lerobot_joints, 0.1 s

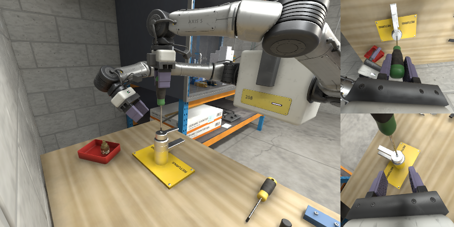R joints 96 31 -100 61 -39 98 76, 587 -184 209, -50 50 -71, 71 71 0, 52. L joints 116 -6 -100 63 118 -91 56, 529 -126 328, 2 0 -100, 19 98 1, 28. Torso joints 324. Base. Camera 804 343 426, -52 -78 -36, -84 55 2
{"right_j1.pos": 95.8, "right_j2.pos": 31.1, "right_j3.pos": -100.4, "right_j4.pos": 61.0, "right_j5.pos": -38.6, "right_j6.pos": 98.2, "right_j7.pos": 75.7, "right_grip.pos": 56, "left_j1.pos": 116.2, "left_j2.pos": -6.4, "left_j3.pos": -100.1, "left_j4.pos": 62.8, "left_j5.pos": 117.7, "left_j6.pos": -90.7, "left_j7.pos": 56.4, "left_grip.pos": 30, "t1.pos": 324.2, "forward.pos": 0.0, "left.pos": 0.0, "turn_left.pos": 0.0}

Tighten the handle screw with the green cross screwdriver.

{"right_j1.pos": 95.9, "right_j2.pos": 31.1, "right_j3.pos": -100.4, "right_j4.pos": 61.0, "right_j5.pos": -38.6, "right_j6.pos": 98.3, "right_j7.pos": 75.8, "right_grip.pos": 56, "left_j1.pos": 118.4, "left_j2.pos": -7.1, "left_j3.pos": -103.6, "left_j4.pos": 62.3, "left_j5.pos": 121.3, "left_j6.pos": -88.9, "left_j7.pos": 84.6, "left_grip.pos": 0, "t1.pos": 322.3, "forward.pos": -0.1, "left.pos": 0.1, "turn_left.pos": 0.0}
